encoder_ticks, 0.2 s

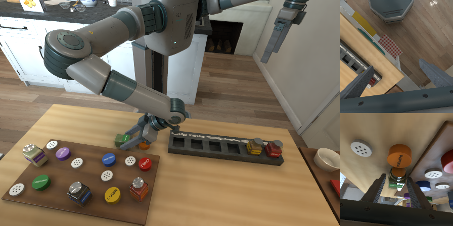R joints 103 72 -134 115 -94 105 8, 310 -570 31, -57 -42 -70, 59 -81 0, 59. L joints 112 12 -90 86 -69 96 -105, 586 -17 318, 0 0 -100, 0 100 0, 128. Torso joints 618. Base. Camera 704 -799 593, -45 58 -68, 75 65 5
3225,2869,526,3361,974,3244,2135,59,3319,2188,1027,3026,1261,3143,851,128,618,0,0,2048

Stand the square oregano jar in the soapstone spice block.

3224,2868,526,3359,974,3243,2133,19,3319,2188,1027,3026,1261,3143,851,128,618,0,0,2048
